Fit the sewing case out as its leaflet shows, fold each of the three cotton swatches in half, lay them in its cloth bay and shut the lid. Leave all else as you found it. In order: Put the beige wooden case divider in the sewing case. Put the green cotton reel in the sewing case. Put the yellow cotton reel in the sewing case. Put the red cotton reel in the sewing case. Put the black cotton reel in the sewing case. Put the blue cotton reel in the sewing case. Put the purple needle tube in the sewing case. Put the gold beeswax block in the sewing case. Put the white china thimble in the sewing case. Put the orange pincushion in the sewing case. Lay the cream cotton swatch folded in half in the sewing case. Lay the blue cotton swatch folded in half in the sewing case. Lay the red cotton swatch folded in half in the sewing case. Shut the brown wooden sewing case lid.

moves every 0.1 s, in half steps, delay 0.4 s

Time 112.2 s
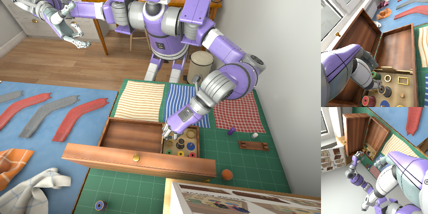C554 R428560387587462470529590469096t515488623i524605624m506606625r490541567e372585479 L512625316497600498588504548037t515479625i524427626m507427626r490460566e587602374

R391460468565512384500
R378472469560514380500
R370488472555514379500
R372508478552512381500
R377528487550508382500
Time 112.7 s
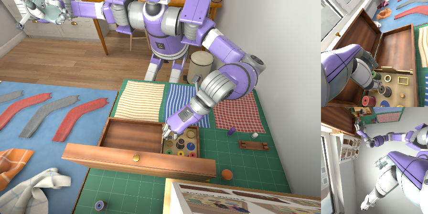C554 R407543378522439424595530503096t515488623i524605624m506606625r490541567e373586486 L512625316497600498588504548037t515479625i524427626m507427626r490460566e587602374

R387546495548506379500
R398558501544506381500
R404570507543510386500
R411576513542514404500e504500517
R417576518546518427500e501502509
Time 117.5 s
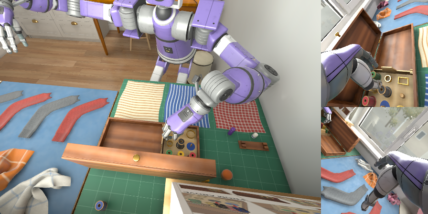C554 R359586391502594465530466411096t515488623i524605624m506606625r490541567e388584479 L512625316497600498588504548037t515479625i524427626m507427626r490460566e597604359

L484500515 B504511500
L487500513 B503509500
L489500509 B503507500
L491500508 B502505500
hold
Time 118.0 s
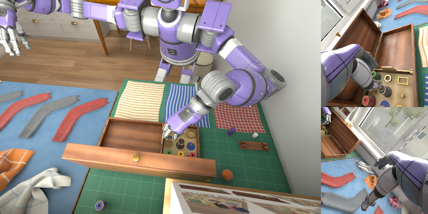C554 R364586386502594465530466411096t515488623i524605624m506606625r490541567e393584474 L512625316497600498588504548037t515479625i524427626m507427626r490460566e600603353

L497500502
L495500503
L493500504 B501501502
L493500504500502500500 B502501504
L491500504 B503501506
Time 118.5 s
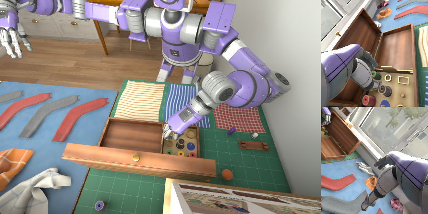C554 R367586384502594465530466411096t515488623i524605624m506606625r490541567e395584473 L512625316497600498588504548037t515479625i524427626m507427626r490460566e601604351

L485500507500504500500 B503501508
L482500509500504500500 B503501510
L482500509500504500500 B504500511
L479500511500504500500 B504501513
L473500513500506500500 B505501514
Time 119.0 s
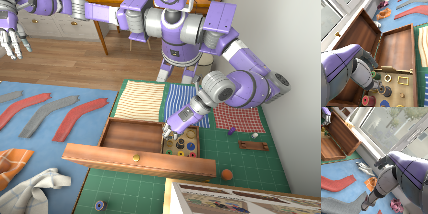C554 R367586382503594465531466411096t515488623i524605624m506606625r490541567e395584469 L512625316497600498588504548037t515479625i524427626m507427626r490460566e601604350

L473500513500506500500 B506501515
L469500515500508500500 B506501517
L468502516500508500500 B506501518
L465500520501508502500 B507502520
L465500520501508502500 B508502520
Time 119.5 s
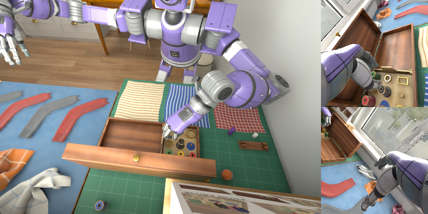C554 R371586372504594465535466413096t515488623i524605624m506606625r490541567e393584461 L512625317497600498588504548037t515479625i524427626m507427626r490460566e601605349

L463500519500508500500 B508502521
L461500521500508500500 B508501523
L459500522500510500500 B508501523
L458500523500510500500 B508502524
L456500521500510500500 B509502524
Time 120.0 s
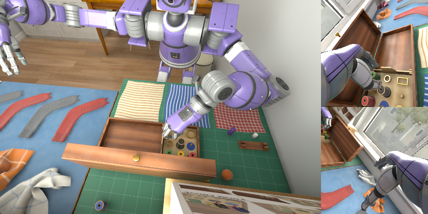C554 R376586358507594466541466415096t515488623i524605624m506606625r490541567e393584448 L512625317497600498588504548037t515479625i524427626m507427626r490460566e601607347

L458500523500510500500e468494483 B509502526
L458500523500510500500 B509502525
L456498524500510500500 B509502525
L456500524500510500500 B509502525
L455500522500510500500 B509502525
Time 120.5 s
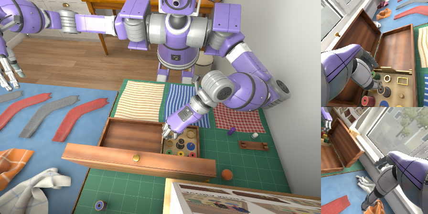C554 R384586341510594466548466419096t515488623i524605624m506606625r490541567e393584432 L512625317497600498588504548037t515479625i524427626m507427626r490460566e601607345

L458500523501510502500 B509502525
L456500524501510502500 B509502525
L458500523500510500500 B508502525
L458500523500510500500 B508502524
L461500521500510500500 B508501523
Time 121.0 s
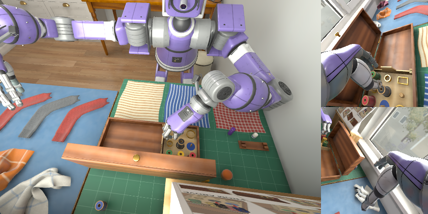C554 R395586324513594467555466424096t515488623i524605624m506606625r490541567e395584415 L512625317497600498588503548037t515479625i524427626m507427626r490460566e602607344

L463500519500508500500 B508501522
L463500519500508500500 B508501521
L463500519500508500500 B508502521
L468500516500508500500 B507502519
L469500518500508500500 B506502519
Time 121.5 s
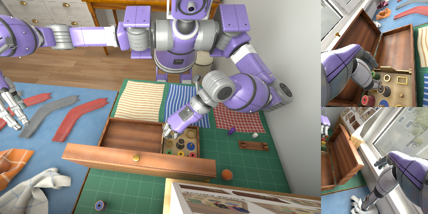C554 R406586309515594469562466429096t515488623i524605624m506606625r490541567e398584400 L512625317497600498588503548037t515479625i524427626m507427626r490460566e602608342

L470500517500506500500 B506501517
L474500515500506500500 B506501515
L476500511500506500500 B505501514
L478500510501504502500 B504501513
L480500510501504502500 B504501511
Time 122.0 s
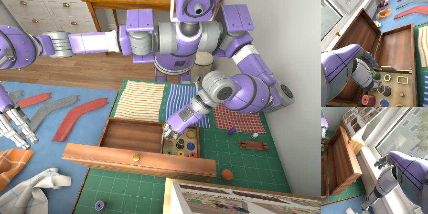C554 R416586297518594470567466434096t515488623i524605624m506606625r490541567e402584387 L512625317498600498588503548037t515479625i524427626m507427626r490460566e602608341

L485500510500504500500 B503500509
L487500506 B503500507
L489500505498502501500 B502500506
L493500504 B502501504
L497500502500502500500
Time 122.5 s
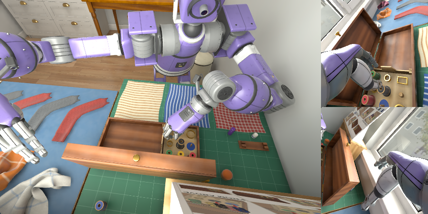C554 R423586290519594471570466437096t515488623i524605624m506606625r490541567e405584380 L512625317497600499587503548037t515479625i524427626m507427626r490460566e603608341

hold
hold
hold
hold
R504504488500496500500t500501500i500496501m500498500
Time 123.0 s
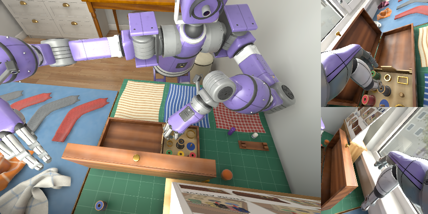C554 R426586287520594471571466438096t515488623i524605624m506606625r490541567e406584378 L513625317497600498588504548037t515479625i524427626m507427626r490460566e603608341

R509508473497492499500t500507501i500490501m500493500
R512514456496486500500t500511501i500486501m500488500
R515520450496484500500t500514501i500488500m500488500
R518524448494482499500t500513500i500489500m500488500
R522530450494482499500t500512500i500489500m500488500
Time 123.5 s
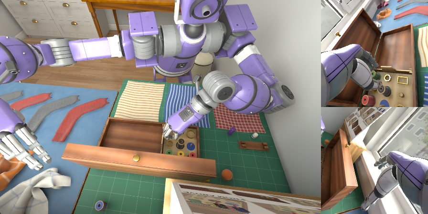C554 R426587286520594471572466440096t515488623i524603625m506605625r490541567e407584375 L512625317497600498588504548037t515479625i524427626m507427626r490460566e603608341

R523534454496484500500t500506500i500496500m500488500
R526540459497486502500t500506500i500496500m500495500
R528544465497488502500t500505500i500497500m500495500
R526546471496488500500
R525550477496490500500t500503500r500500499
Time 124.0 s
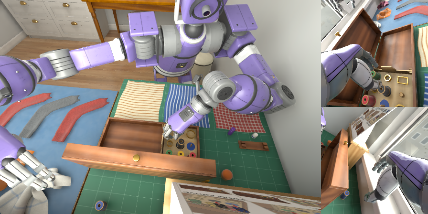C554 R431593273526592470580463453062t515508624i524583626m506586625r490541567e413587360 L512625317497600498588504548037t515479625i524427626m507427626r490460566e603608341

R525552479497492502500t501513498i499493499m500493498r500500497
R524554485498494501500t500503500i500498500m500498500r500500499
R521556489498496501500t500498500i500501500m500501500r500500501e502516499
R518558491e499516503
R515558493e499518503
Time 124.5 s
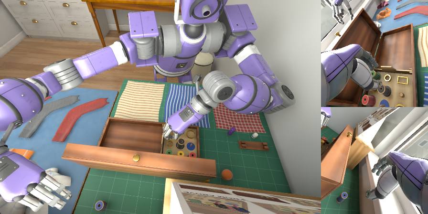C554 R438605265528591470585462463050t515514624i524580626m506579625r490541566e417591353 L512625317497600498588504548037t515479625i524427626m507427626r490460566e603608341

R512556497e498518501
R509548499e498514504
R504540500
R503528501
R502514499
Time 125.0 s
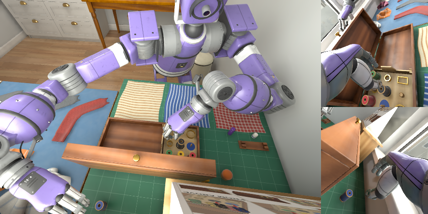C554 R443620262528591470586463465049t515515624i524579625m506579625r490541566e417596353 L512625317497600498588504548037t515479625i524427626m507427626r490460566e603608341

hold
hold
R500500500
Rt500501500
R503508501i500499500m500499500
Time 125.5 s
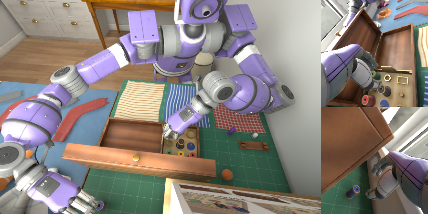C554 R444628262528591470586462465050t515514624i524579625m506579625r490541566e417598354 L512625317497600498588504548037t515479625i524427626m507427626r490460566e603608341

R507516500
R512526500
R512532500
R512536500
R510534501
R507534500
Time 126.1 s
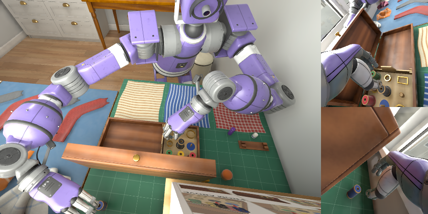C554 R445630262528591470586462465048t515515624i524579625m506578625r490541566e417599354 L512625317497600498588504548037t515479625i524427626m507427626r490460566e603608341

R503538501
R500538500
R500538500
R502534499
R502530499
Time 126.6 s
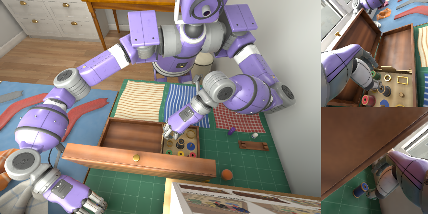C554 R448639262528591470586462466048t515515624i524578625m506578625r490541566e418603354 L512625317497600498588504548037t515479625i524427626m507427626r490460566e603608341

R500522500
R500516500
R500508500
hold
hold
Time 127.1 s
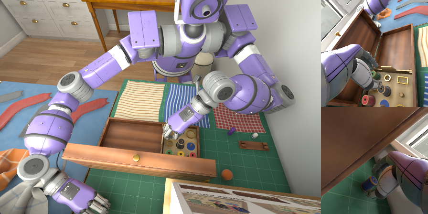C554 R448648262528591470586463465048t515515624i524578625m506578625r490541566e419606354 L512625317497600498588504548037t515479625i524427626m507427626r490460566e603608341

hold
Rt500505500i500495500m500495500
hold
Ri500495500
Rt500504500i500495500m500496500
Ri500495500m500496500
Rt500503500i500495500m500496500
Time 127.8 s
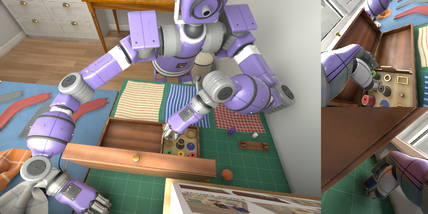C554 R448649262528591470586463465044t515517624i524576625m506576625r490541566e419607354 L512625317497600498588504548037t515479625i524427626m507427626r490460566e603608341

Rt500503500i500495500m500496500
Rt500504500i500495500m500496500
Ri500495500m500496500
Rt500504500i500494500m500496500
Rt500499500i500499500m500495500
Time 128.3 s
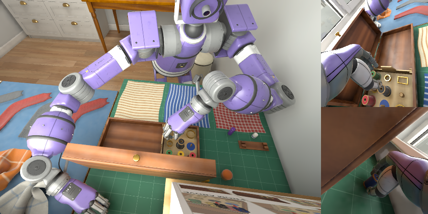C554 R448649262528591470586463465031t515522624i524568625m506569625r490541566e419607354 L512625317497600498588504548037t515479625i524427626m507427626r490460566e603608341

Rt500502500i500498500m501500500
Rt500507499i499497499m500499499r500500499
Rt501512497i499495498m500498498r500500497
hold
Rt501511498i499493498m500495499r500500497
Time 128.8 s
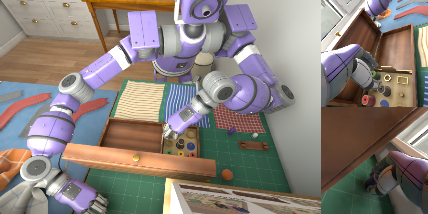C554 R448649262528591470586463465025t515524624i524563626m506564625r490541566e419607354 L512625317497600498588504548037t515479625i524427626m507427626r490460566e603608341

Rr500500497
hold
Rr500500497
R500494500t501511497m500495498r500500497
R500478500
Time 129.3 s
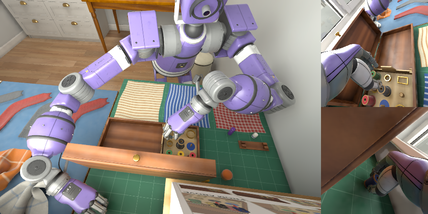C554 R448649262528591470586463465022t515527624i524563625m506564625r490541563e419607354 L512625317497600498588504548037t515479625i524427626m507427626r490460566e603608341

R496458500r500501497e491476501
R491442501
R479436504501500502500
R464444507r500501499
R449454509501502502500
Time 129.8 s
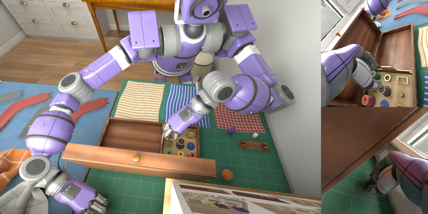C554 R448646262528591470586463465021t515527624i524562625m506564625r490541559e418605354 L512625317497600498588504548037t515479625i524427626m507427626r490460566e603608341

R444462513502504503500
R440468515502506503500
R437472517503506505500
R436480522503508505500
R439482527503508505500
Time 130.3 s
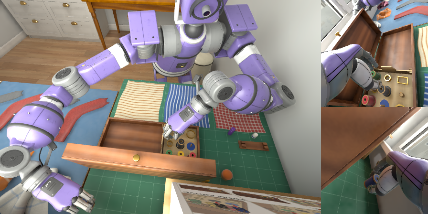C554 R439632264526592471586464464021t515527624i524562625m506564625r490542556e416599355 L512625317497600498588504548037t515479625i524427626m507427626r490460566e603608341

R441486534503510505500
R444486539503512505500
R450488544505514504500
R460488552505518504500
R470490560505520504500
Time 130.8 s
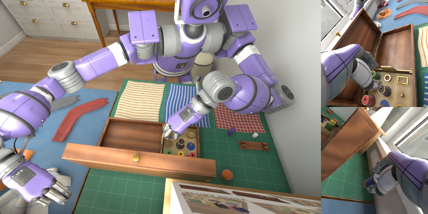C554 R423626270521594471585468458021t515527624i524562625m506564625r490542556e413595360 L512625317497600498588504548037t515479625i524427626m507427626r490460566e603608341

R481492567502522503500
R492494569502522503500
R498496570502522503500e490440599
R503496572504524502500e498448592
R512496571503524501500
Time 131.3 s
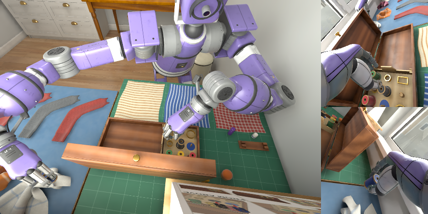C554 R411623283512595472579474444021t515527624i524562625m506564625r490542556e405586380 L512625317497600498588504548037t515479625i524427626m507427626r490460566e603608341

R521498565503522501500
R524498556504520502500t502512497r500501499
R524500544504516502500
R522498534503512501500
R513498520
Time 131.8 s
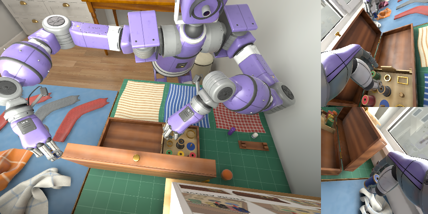C554 R412622302504596473565477428021t515527624i524562625m506564625r490542556e405571404 L512625317497600498588504548037t515479625i524427626m507427626r490460566e603608341

R505500508
R501502502500500500500
hold
R500500500
R502498496 L502500499
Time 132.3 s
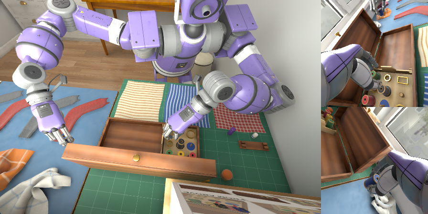C554 R417622311499597474557479420021t516527624i524562625m506564625r490543555e408565412 L512625317497600498588504548037t515479625i524427626m507427626r490460566e603608341

R506500491 L505500497 B498500498
R509500485500498500500 L509500492500498500500 B497500495
R515498479500496500500 L514500489500496500500 B495500492
R520498473500496500500 L519500485500496500500 B493499490
R525500465500496500500 L524500482500494500500 B491499487
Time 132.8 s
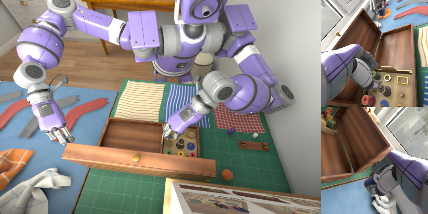C554 R417622310499597474557479420021t516527624i524562625m506564625r490543555e408565412 L513625317497600498588504548037t515479625i524427626m507427626r490460566e603608341

R527500461500494500500 L527500480500494500500 B490499485
R533500455500492500500 L531500478500494500500 B489500483
R538500449498492501500 L535500473500492500500 B488500482
R539500446498492501500 L536500472500492500500 B487499481
R541500442500492500500 L539500472500492500500 B486499479
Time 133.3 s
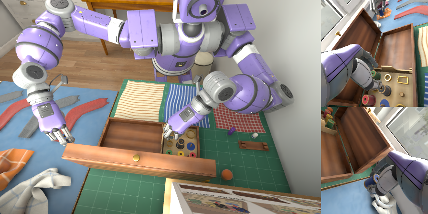C554 R417622310499597475557480420021t516527624i524562625m506564625r490543555e405566412 L512625317497600498587503548037t515479625i524427626m507427626r490460566e602608343

R543500441499492498500 L539500472500492500500 B486499478
R545500440497492499500 L541500468500490500500 B486499478
R544500438498492501500 L543500467500490500500 B486499478
R542500437500492500500 L543500467500490500500 B485500478
R542500440500492500500 L540500469500492500500 B485500478
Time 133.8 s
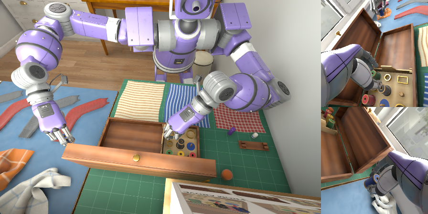C554 R417622311499597475557480420021t516527624i524562625m506564625r490543555e399575414 L512625317497600498588504548037t515479625i524427626m507427626r490460566e601608347

R541498445500492500500 L539500472500492500500 B486499480
R537500447498492501500 L535500473499492498500 B488499481
R534500449498492501500 L531500475499492498500 B489499482
R533500455500494500500 L530500476500494500500 B489499483
R530500462500494500500 L527500480500494500500 B490499486
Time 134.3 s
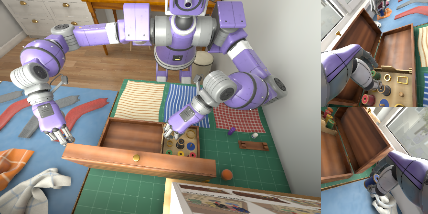C554 R417622311499597475557479420021t516527624i524562625m506564625r490543555e397595412 L513625317496600498588504548037t515479625i524427626m507427626r490460566e600608351

R524500468 L522500483 B492500488
R519500471500496500500 L519500485500496500500 B493500490
R515500479 L514500489 B495500492
R508500487498498501500 L508500495500498500500 B497500496
L501500494
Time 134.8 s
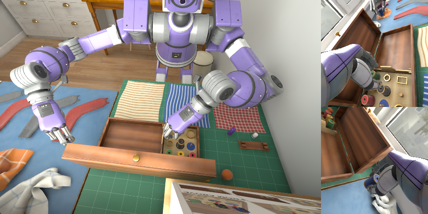C554 R417622311500597474557479421021t516527624i524562625m506564625r490543555e400604410 L513625317497600498587503548037t515479625i524427626m507427626r490460566e599608354

R501500494500500500500 L500502493 B499499500
R503500493 L502500492 B498498499
R506500491 L506500491 B496496499
R510500489 L510498489 B495494500
R513500487t501512497i500495499m499496499 L513500487 B494493500
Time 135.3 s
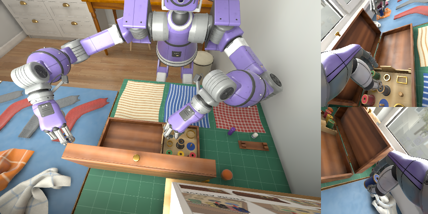C554 R417622311499597474557479420021t516527624i524562625m506564625r490543555e401605410 L513625317497600498588503548037t515479625i524427626m507427626r490460566e598608355

R514500484 L515500483 B492492500
R517500479 L517500479 B491490500
R519498478 L519500478e508490502 B490489500
R518500476i498493498 L518500476 B490489500
R520500475 L521500474 B489488500
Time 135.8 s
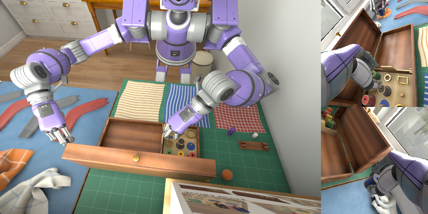C554 R417622310499597474557479420021t516527624i524562626m506564625r490543555e399606410 L512625317497600498588503548037t515479625i524427626m507427626r490460566e597607358

R523500476 L523500476 B489488500
R523500476 L521500477 B489488500
R521500477 L520500475 B490489500
R521500477 L521500474 B490489500
R518500476 L519500478 B490490500
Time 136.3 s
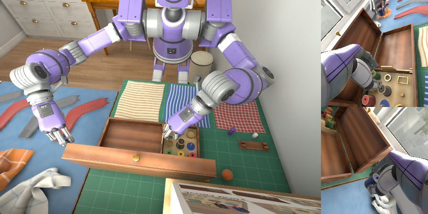C554 R417622310499597474557479420020t516528624i524563626m505563625r490543555e398606409 L513625316497600498588503548037t515479625i524427626m507427626r490460566e593606365

R517500479 L517500482 B491490500
R515498483 L514500484 B492492500
R512500485 L512500485 B494493500
R510500489 L508500487 B495495500
R507500493 L506500491 B497496500
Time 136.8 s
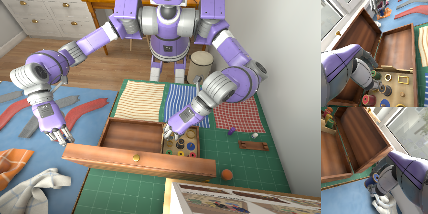C554 R417622310499597474557479420020t516528624i524563626m505563625r490543555e396607409 L513625316497600498588503548037t515479625i524427626m507427626r490460566e589605371

L504500495
R501500497
hold
hold
hold
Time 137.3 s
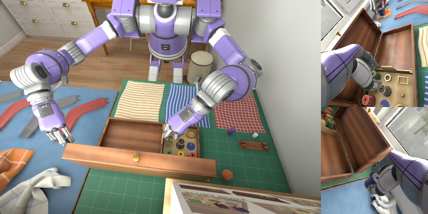C554 R417622311499597474557479420020t516528624i524563626m505563625r490543555e396607409 L512625316497600498588503548037t515479625i524427626m507427626r490460566e586605373

R516500511 L519496504500494500500
R536500522500498500500 L541494509500484500500
R558500534 L564492514500476500500
R573500539500498500500 L577492517500472500500
R581500533 L585494517500468500500
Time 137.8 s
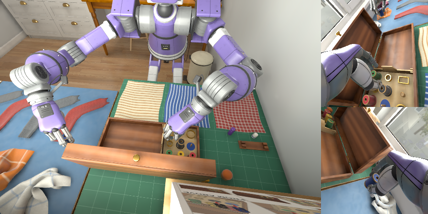C554 R417622310499597474557479420020t516528624i524563626m505563625r490543555e396607409 L513625316497600498587503548037t515479625i524427626m507427626r490460566e588605374

R586500526502496499500 L589498516500466500500
R587502517 L586502516500466500500
R590504513500496500500 L587504517502464499500
R592504510500496500500 L586504518502464499500
R588504507500496500500 L582504516500466500500e550480556
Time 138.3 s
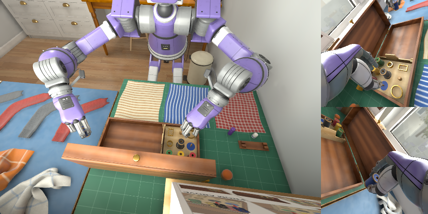C554 R434622319499596474558479421020t516528624i524563626m505563625r490543555e395610412 L531623320497600497573504568037t515479625i524427626m507427626r490460566e603605384

R590506503 L582506516500466500500e546478556
R588506500501498502500 L579510516502466499500e540480555
R588508496 L577512517502466499500
R588506493 L572516515500466500500
R500500500 L500500500500500500500
